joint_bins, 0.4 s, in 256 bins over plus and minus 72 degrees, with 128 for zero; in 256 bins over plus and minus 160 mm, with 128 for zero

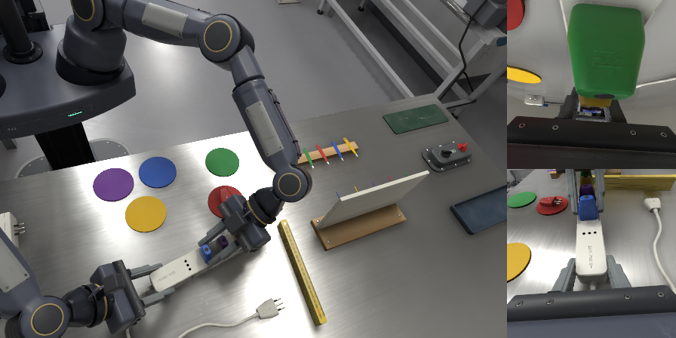R joints -8 84 -5 36 48 66 73, 658 93 875, -3 85 -53, 100 4 0, 44. L joints 25 70 27 42 3 76 77, 654 201 903, 3 -75 -66, 100 4 0, 35. Torso joints 535. Camera 849 43 1589, -40 41 -82, 49 85 19

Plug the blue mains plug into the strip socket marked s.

128 128 128 129 128 128 128 80 128 127 128 129 128 128 128 57 128
